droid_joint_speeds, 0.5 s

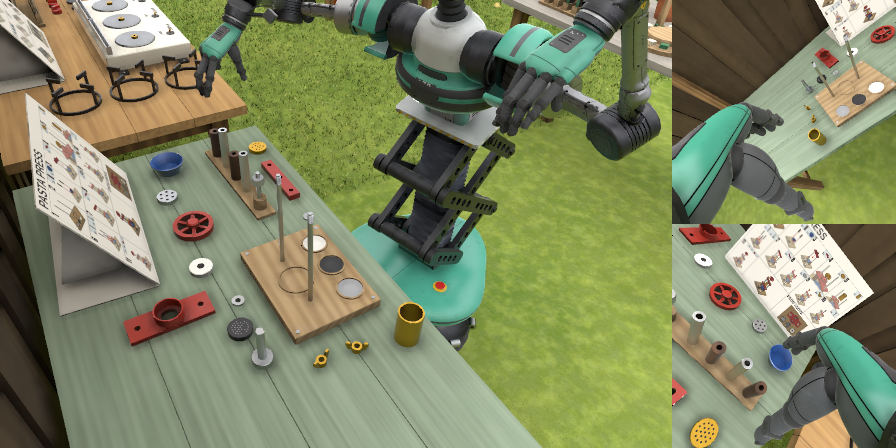R joints 70 77 -34 116 73 -84 32, 524 -335 981, 0 -1 -100, 100 0 0, 96, tips 15 -12 123, 24 105 124, 6 106 125, -10 40 66, -22 39 60. L joints 104 66 -29 90 86 -115 4, 459 398 1185, 0 0 -100, -95 30 0, 96, tips 15 12 123, 21 -106 124, 4 -106 125, -13 -107 122, -28 -104 102. Torso joints 157. Base. Camera 1198 676 1592, -55 -50 -67, -70 72 3

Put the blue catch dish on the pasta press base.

[-0.09, -0.31, -0.15, -0.52, -0.28, 0.26, -0.28, 0.00, 0.000, 0.000, 0.000, 0.000, 0.000, 0.000, 0.000, 0.000, 0.000, 0.000, 0.000, 0.000, 0.000, 0.000, 0.000, 0.00, 0.00, 0.00, 0.00, 0.00, 0.00, 0.00, 0.00, 0.000, 0.000, 0.000, 0.000, 0.000, 0.000, 0.000, 0.000, 0.000, 0.000, 0.000, 0.000, 0.000, 0.000, 0.000, 0.000, 0.000, 0.000, 0.000]
